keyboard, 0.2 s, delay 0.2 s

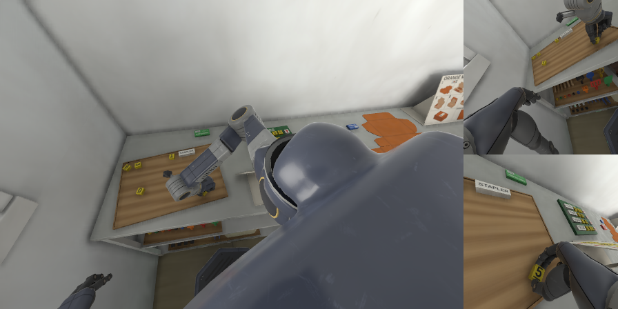R -131 678 312, -5 100 -8, 53 9 84, 26, tips 15 27 124, 23 68 125, 6 68 124, -10 40 65, -22 39 58. L -325 554 -59, 0 100 0, 46 0 -89, 96, tips 15 12 123, 21 -106 124, 4 -106 125, -13 -107 122, -28 -104 102. Base. Head -47 52. Camera 707, 0 79 61, 100 0 0

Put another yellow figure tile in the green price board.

R> d1 r11 x16 ring 0 0 -1 little 0 1 -2
